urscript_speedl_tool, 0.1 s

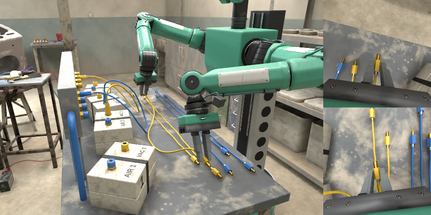R -102 401 1243, -16 94 30, 89 0 46, 15. L 115 379 584, 12 88 -46, -92 -7 -38, 15. Base. Camera 1270, 0 36 93, 100 1 0

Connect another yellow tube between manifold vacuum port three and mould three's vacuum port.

speedl(in_tool([0.014, -0.017, -0.071, 0.22, 0.00, -0.62]), a=5) # right
rq_move(254) # right
speedl(in_tool([-0.108, 0.025, -0.205, -0.11, -0.45, -0.43]), a=5) # left
rq_move(255) # left
set_base([0.000, 0.000, 0.00])
